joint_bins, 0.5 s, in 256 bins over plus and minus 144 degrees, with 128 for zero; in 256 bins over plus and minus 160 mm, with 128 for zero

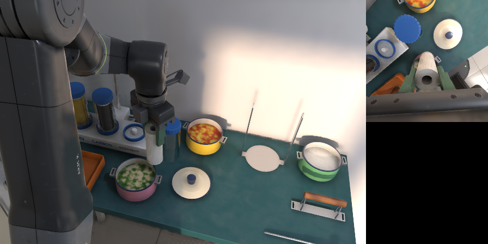R joints -4 26 100 0 54 -140, 473 -36 978, 0 -1 -100, -59 -81 1, 42. Torso joints 466. Camera -82 -210 1602, 70 13 -70, 21 -98 4

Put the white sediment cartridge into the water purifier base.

121 137 114 128 133 127 75 128
